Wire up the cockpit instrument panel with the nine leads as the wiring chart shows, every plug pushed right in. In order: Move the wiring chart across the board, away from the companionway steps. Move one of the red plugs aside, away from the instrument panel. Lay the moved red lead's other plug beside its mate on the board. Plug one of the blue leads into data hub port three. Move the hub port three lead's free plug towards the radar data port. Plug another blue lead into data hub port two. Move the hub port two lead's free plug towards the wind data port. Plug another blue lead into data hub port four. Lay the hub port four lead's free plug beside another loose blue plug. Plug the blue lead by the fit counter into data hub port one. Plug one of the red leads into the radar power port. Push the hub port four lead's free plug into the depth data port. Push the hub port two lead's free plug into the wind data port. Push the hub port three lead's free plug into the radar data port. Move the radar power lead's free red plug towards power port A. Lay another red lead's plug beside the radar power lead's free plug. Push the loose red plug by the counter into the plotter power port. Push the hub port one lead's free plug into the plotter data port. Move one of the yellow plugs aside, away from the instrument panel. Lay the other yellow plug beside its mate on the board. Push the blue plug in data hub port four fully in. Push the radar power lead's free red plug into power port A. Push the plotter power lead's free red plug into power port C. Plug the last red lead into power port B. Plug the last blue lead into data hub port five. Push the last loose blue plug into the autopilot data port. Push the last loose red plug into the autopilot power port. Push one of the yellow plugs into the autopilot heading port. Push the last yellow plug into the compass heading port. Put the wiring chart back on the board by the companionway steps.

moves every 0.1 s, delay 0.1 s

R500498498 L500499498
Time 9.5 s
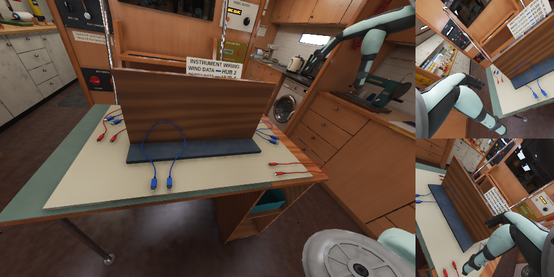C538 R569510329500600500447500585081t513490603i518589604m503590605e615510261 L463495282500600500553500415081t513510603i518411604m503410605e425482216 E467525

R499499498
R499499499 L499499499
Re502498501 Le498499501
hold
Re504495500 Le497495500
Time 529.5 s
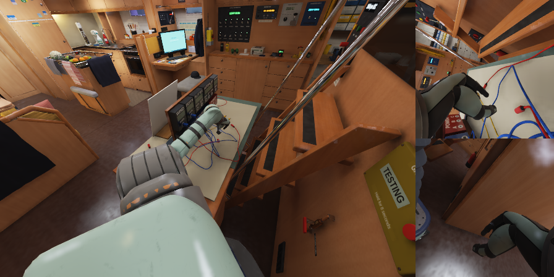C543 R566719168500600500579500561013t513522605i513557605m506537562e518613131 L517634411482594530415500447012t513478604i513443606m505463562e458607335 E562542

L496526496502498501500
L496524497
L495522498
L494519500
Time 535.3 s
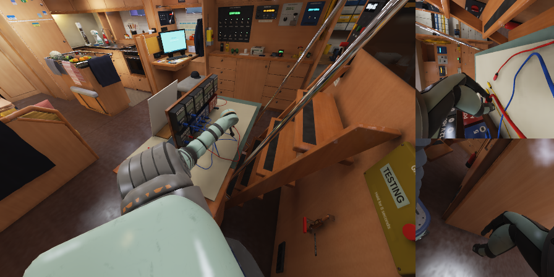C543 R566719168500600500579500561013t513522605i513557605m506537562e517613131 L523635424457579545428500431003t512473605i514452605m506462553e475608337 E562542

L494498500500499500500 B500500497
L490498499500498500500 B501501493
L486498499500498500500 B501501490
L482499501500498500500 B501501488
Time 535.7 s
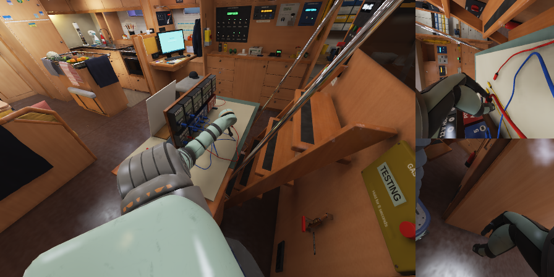C543 R566719168500600500579500561013t513522605i513557605m506537562e518613131 L520634424457579544429500430003t512473605i514452605m506462553e473608337 E562542

L478499500500497500500 B502501485
L476498499500496500500 B502502483
L474499499500496500500 B502502481
L471499499500496500500 B502502480
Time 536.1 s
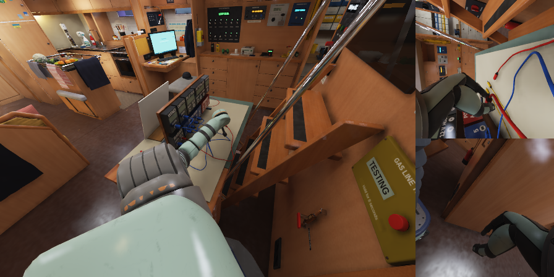C543 R566719168500600500579500561013t513522605i513557605m506537562e518613131 L510634424455579542432500426003t512473605i514452605m506462553e466609335 E562542

L469499498500495500500 B502502479
L468498497500495501500 B502502478
L469498496500495501500 B503502478
L470498496500495500500 B503502478
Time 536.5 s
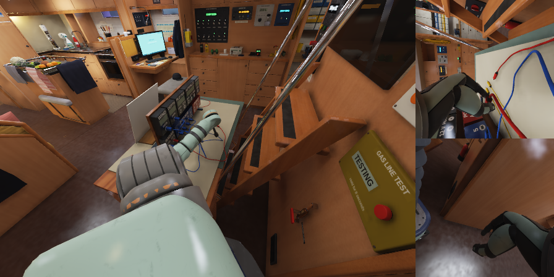C543 R566719168500600500579500561013t513522605i513557605m506537562e518613131 L496634423452579539437500422003t512473605i514452605m506462553e458609332 E562542

L471499496500496500500 B502502478
L472499496500496500500 B502502480
L474498496500496500500 B502502482
L478498496500496501500 B502502483
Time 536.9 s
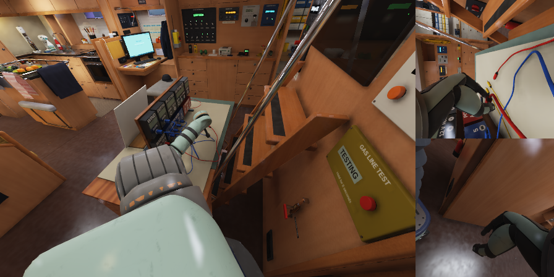C543 R566719168500600500579500561013t513522605i513557605m506537562e518613131 L483635422450579536442500418003t512473605i514452605m506462553e451610328 E562542

L481498496500497501500 B501501485
L485499496500498500500 B501501488
L489498497500498500500 B501501492
L493498498 B501500495
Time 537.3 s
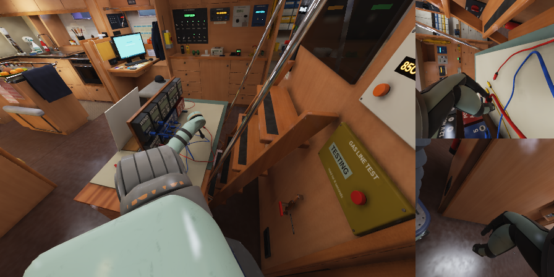C543 R566719168500600500579500561013t513522605i513557605m506537562e518613131 L475635420448579533446500416003t512473605i514452605m506462553e446610326 E562542

L497498499 B500500497
L500498499
hold
hold
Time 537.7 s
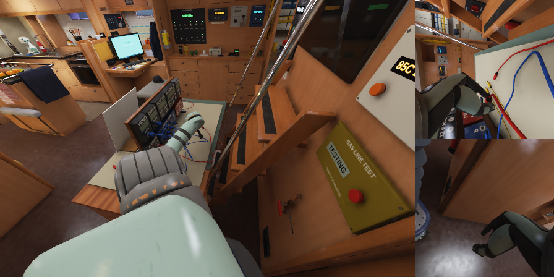C543 R566719168500600500579500561013t513522605i513557605m506537562e518613131 L474635420448579533446500416003t512473605i514452605m506462553e445610325 E562542

hold
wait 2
R500500500
R500503500e500503500 Le500503501
R500506499e500507500 L500497499e499506502
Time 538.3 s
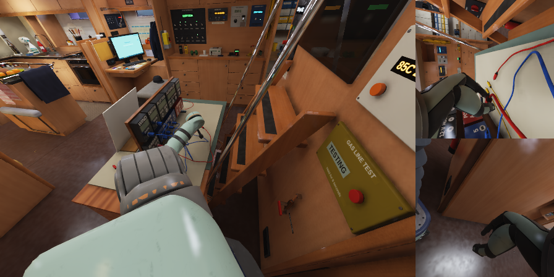C543 R566720168500600500579500561013t513522605i513557605m506537562e518613131 L474634420448579533446500416003t512473605i514452605m506462553e445610325 E562542

R500510499e500510500 Le499509503
R500513499e500513500 Le500512504
R500516500e501516500 L501498500e500514505
R500517500e501517500 Le500515505
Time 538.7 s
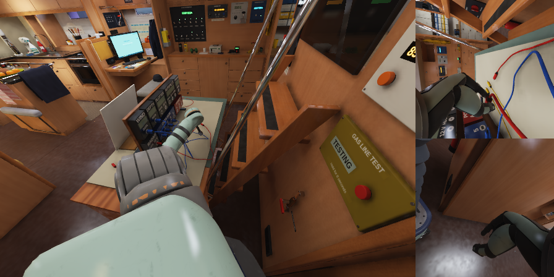C543 R564719167500600500579500561013t513522605i513557605m506537562e516612131 L472629419448579533446500416003t512473605i514452605m506462553e443608325 E562542

R500517500e500518500 Le500515506
R500517499e500518501 Lt500492498m500501501e500515506
R500517500e501517501 Le501515506
R501515500e501516501 Le501513505
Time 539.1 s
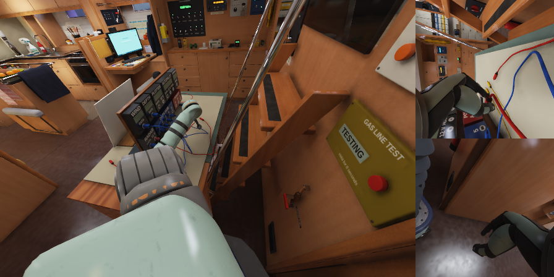C544 R560719165500600500579500561013t513522605i513557605m506537562e513611129 L468619417448579533446500416003t512473605i514452605m506462554e440605326 E562542

R501513500e501513501 L500499500e501511505
R501510500e501510501 Le501508504
R501506500e500507501 L500499499
hold
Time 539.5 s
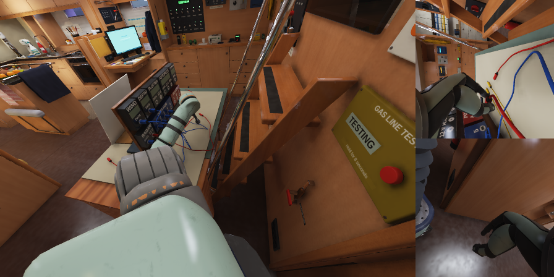C545 R558718164500600500579500561013t513522605i513557605m506537562e511610128 L465613416448579533446500416003t511473605i514452605m506463554e437604326 E562542

hold
hold
hold
hold
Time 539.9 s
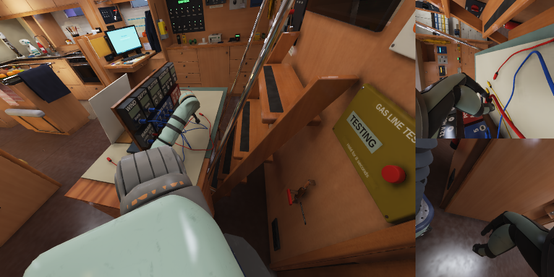C545 R558718164500600500579500561013t513522605i513557605m506537562e511611128 L465613415448579533447500415003t511473605i514452605m506463554e437604326 E562542

hold
hold
hold
hold
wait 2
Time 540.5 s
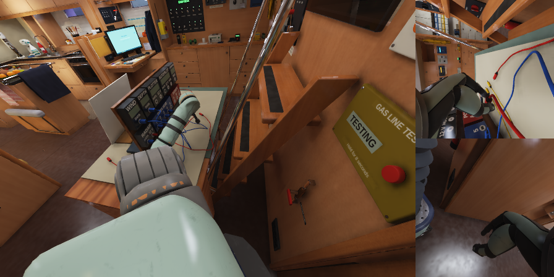C545 R558718164500600500579500561013t513522605i513557605m506537562e511611128 L465613415448579533447500415003t511472605i514452605m506463554e437604326 E562542

hold
hold
hold
hold
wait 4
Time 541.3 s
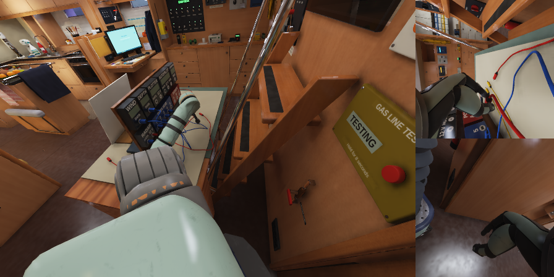C545 R558718164500600500579500561013t513522605i513557605m506537562e511611128 L465613415448579533447500415002t511472605i514452605m506463554e437604326 E562542

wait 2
L501499504500499500500
L501500511500498501500
L502501519501497502500
L503502525502496502500
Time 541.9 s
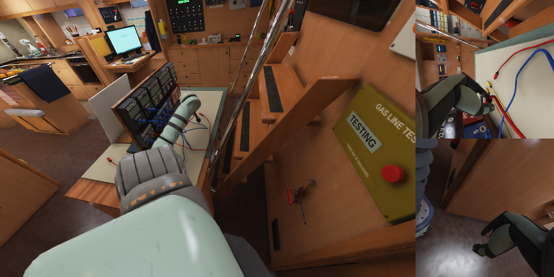C545 R558718164500600500579500561013t513522605i513557605m506537562e511611128 L465613418447578532448499415003t511473605i514452605m506463554e439603328 E562542

L503503529502496502500t502490497i501508497m500500499
L503503531501496502500t502488497i501510497
L503503531501495502500t502487496i501511496m500499499
L503505528502495502500t503486495i502513495
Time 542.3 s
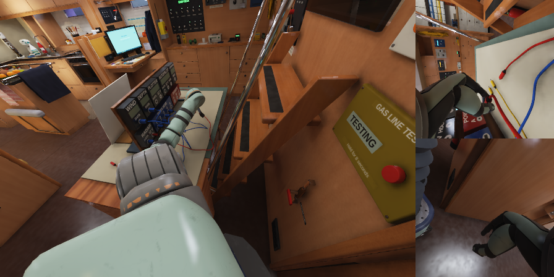C545 R558718164500600500579500561013t513522605i513557605m506537562e511611128 L466615430442576529454499411002t511472605i514452605m506463554e445599336 E562542

L502510522502494502500t503486495i503515494
L501515515502493502500t503485495
L501519507502492502500i502515494
L500522502502492502500
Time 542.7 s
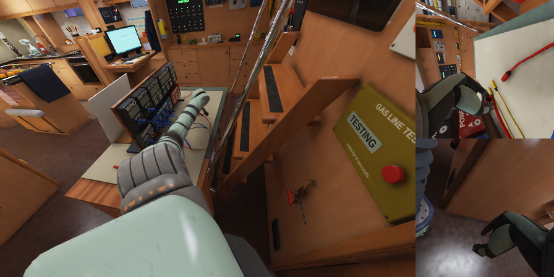C545 R558718163500600500579500561013t513522605i513557605m506537562e511611128 L467622441436573524464499407001t511471604i516452606m506462553e454595342 E562542

L500520500501494502500
L500517499
L500513499500499500500
L500510499
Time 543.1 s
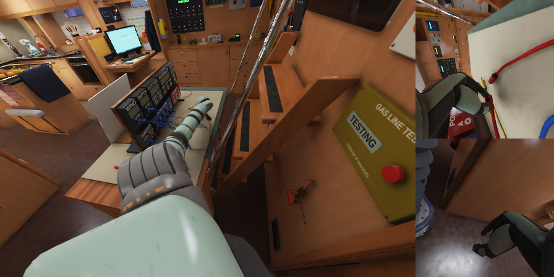C545 R558718163500600500579500561013t513522605i513557605m506537562e511611128 L466630441433572520471499404001t511471604i515452606m506462553e460596343 E562542

L500507499
L500503499
L500500499
hold
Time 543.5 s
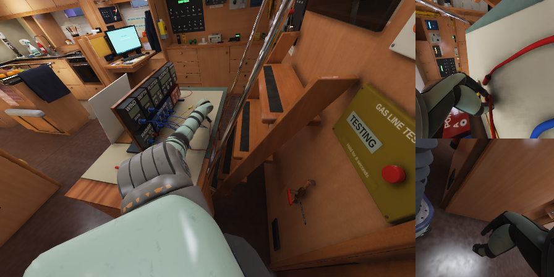C545 R558718164500600500579500561013t513522605i513557605m506537562e511611128 L466634441433572520471500404001t511471604i515452606m506462553e461597343 E562542

hold
hold
Lt502491497i500509497
Lt500498500i500502500
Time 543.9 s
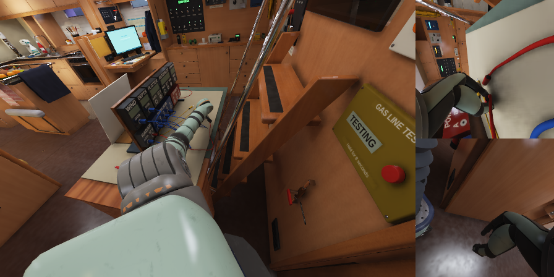C545 R558718164500600500579500561013t513522605i513557605m506537562e511611128 L467634441433572520471500404001t511471604i515452606m506462553e461597343 E562542

Lt500501500i500499500
Lt500501500i500498500
Lt500501500i500497500
Lt500501500i500497500
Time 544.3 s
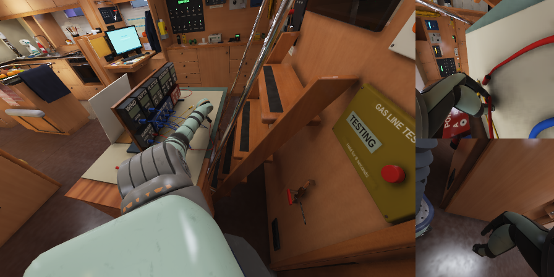C545 R558718164500600500579500561013t513522605i513557605m506537562e511611128 L467634441433572520471500404005t511474605i515451606m506462553e461597343 E562542

Lt501505499i500491500m500501503
Lt502506500i499490500m500500505
Lt502505500i498489500m500500505
Lt501501500m500500505
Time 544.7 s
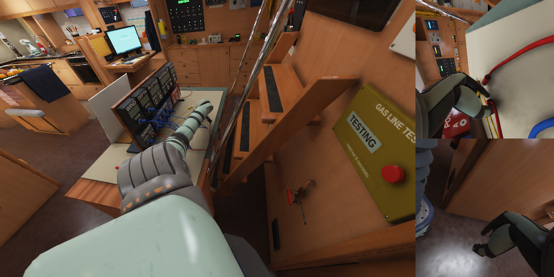C545 R558718164500600500579500561013t513522605i513557605m506537562e511611128 L466634441433572520471499404013t512478604i514444605m506463557e461597343 E562542

L500495499i498497500m500501504
L500488499i499502500m500501503
L500479498t500499500i500504500
L500468497m500500501
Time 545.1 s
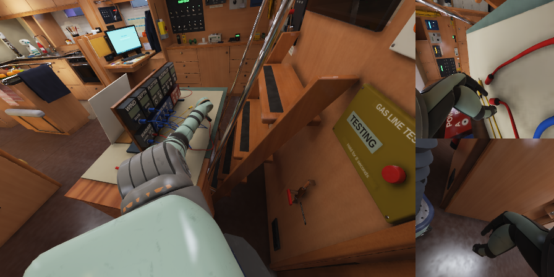C545 R558718163500600500579500561013t513522605i513557605m506537562e511611128 L466631441433572520471499404014t513479604i512440605m506463561e460597343 E562542

L499460493
L499455486
L499457483
L499466485
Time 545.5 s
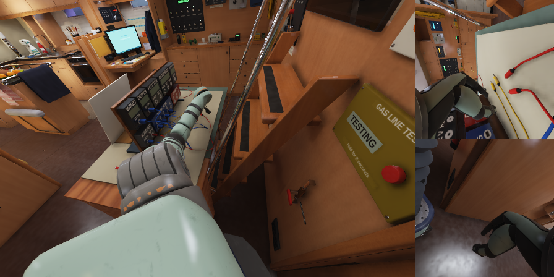C545 R558718163500600500579500561013t513522605i513557605m506537562e511611128 L466614437434572520471500404012t513478604i513443605m506463562e457596342 E562542

L499477489e496499499
L499489494
hold
hold
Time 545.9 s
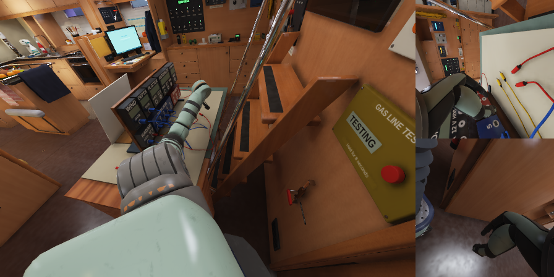C545 R558718164500600500579500561013t513522605i513557605m506537562e511611128 L466607433434572520471500404012t513478604i513443605m506463562e455597342 E562542

hold
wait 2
L501497499
hold
hold
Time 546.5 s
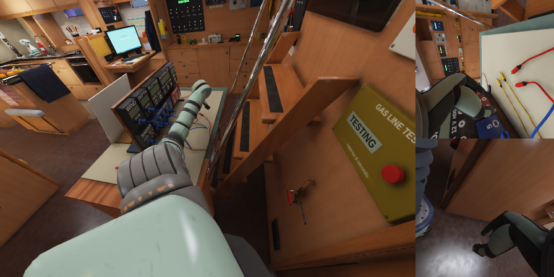C545 R558718164500600500579500561013t513522605i513557605m506537562e511611128 L466607433433572520471499404012t513478604i513443605m506463562e456596342 E562542

L501493493
L503487484
L505480473
L506475464
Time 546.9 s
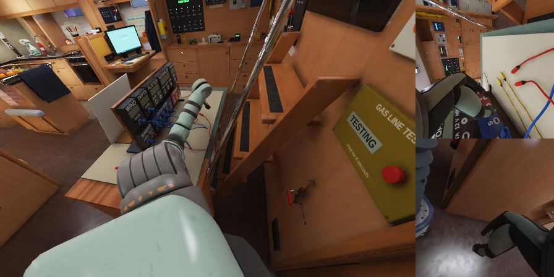C545 R558718163500600500579500561013t513522605i513557605m506537562e511611128 L467604430434572520471500404012t513478604i513443605m506463562e456598340 E562542

L504476456
L500480452500499499500
L496486452
L494490454499499499500
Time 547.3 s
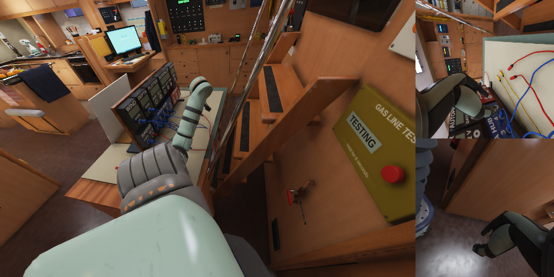C545 R558718164500600500579500561013t513522605i513557605m506537562e511611128 L468594410435573521470501404012t513478604i513443605m506463562e458607334 E562542

L494494464498499499500e510514486
L496496477
L498498489
L500499496
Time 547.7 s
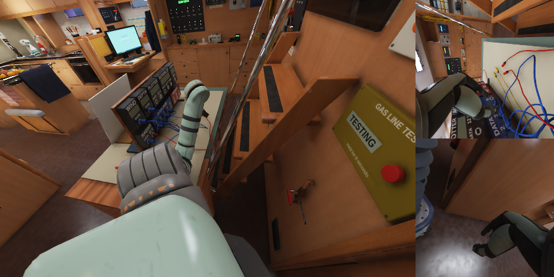C545 R558718164500600500579500561013t513522605i513557605m506537562e511611128 L466592397436574520471500404012t513478604i513443605m506463562e461613327 E562542

hold
hold
hold
R501497500
R501493500e500495500 L500499500e495495496
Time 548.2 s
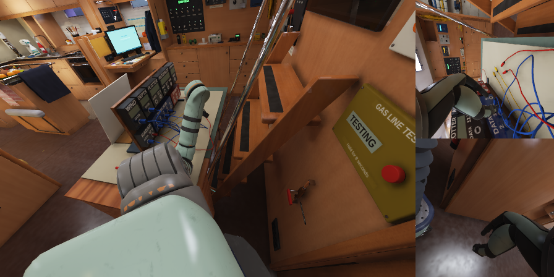C545 R558718164500600500579500561013t513522605i513557605m506537562e511611128 L466593396435574519471500404012t513478604i513443605m506463562e462614327 E562542

R500489500e500490500 Le491491493
R500486500e500487500 L499499499e488488490
R500484500e500486500 Le487487489
R500481499e499483499 Le486485489
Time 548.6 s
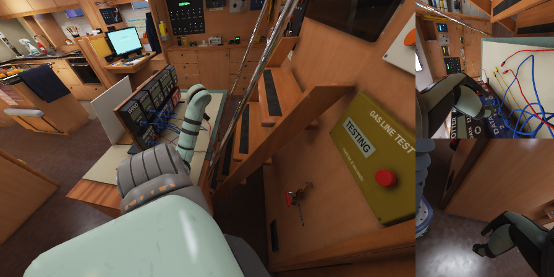C544 R560718165500600500579500561013t513522605i513557605m506537562e512611129 L468597397435574519471500404012t513478604i513443605m506463562e461615325 E562542

R500481499e499482499 Le487484489
R500481500e499482499 Le488483489
R500481500e499482499 Le488483490
R499482499e499483499 Le490484491
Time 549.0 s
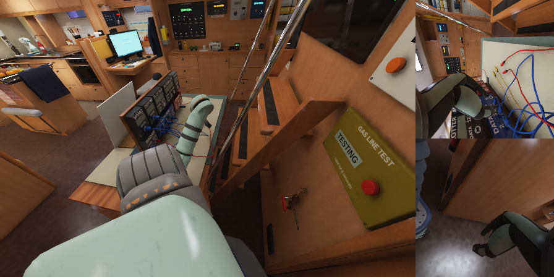C544 R563718167500600500579500561013t513522605i513557605m506537562e515612130 L472606399435574519471500404012t513478604i513443605m506463562e459617323 E562542

R499485499e500486499 Le492486493
R500488500e500489500 L500498499e494489495
R500491500e500492500 L501498500500500499500e496492497
R500495500 L501498500
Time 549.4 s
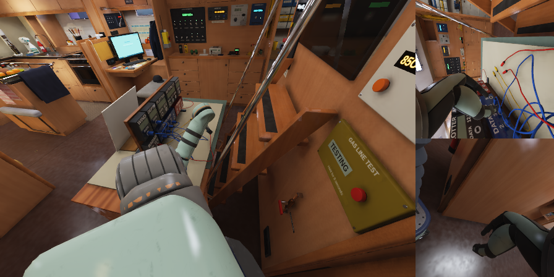C543 R566719168500600500579500561013t513522605i513557605m506537562e518613131 L474613400435574519471500404012t513478604i513443605m506463562e458618321 E562542

R500498500
hold
hold
hold
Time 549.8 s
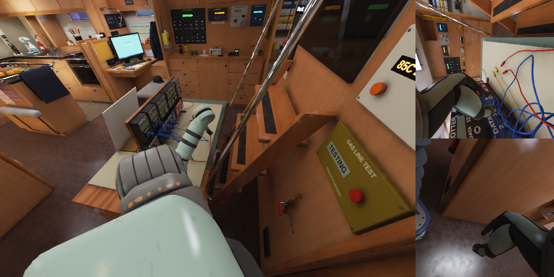C543 R566719168500600500579500561013t513522605i513557605m506537562e518613131 L475614401436574519471500404012t513478604i513443605m506463562e458618321 E562542

L501498500
L504498500500501500500 B500500503
L508498501 B499499506
L511499502500502500500 B499499508
L514498502500502500500 B499499510
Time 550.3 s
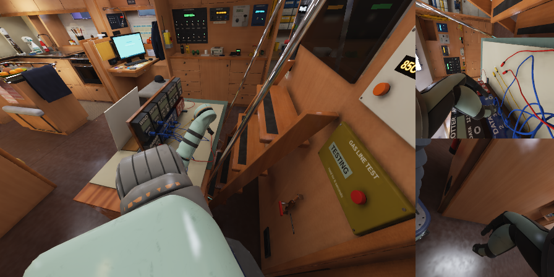C543 R566719168500600500579500561013t513522605i513557605m506537562e517613131 L477614401436574520470500405012t513478604i513443605m506463562e459618321 E562542

L517498503500503500500 B499499513
L520498503500503500500 B498499515
L522498503500503500500 B498498517
L523499503500504500500 B498498519
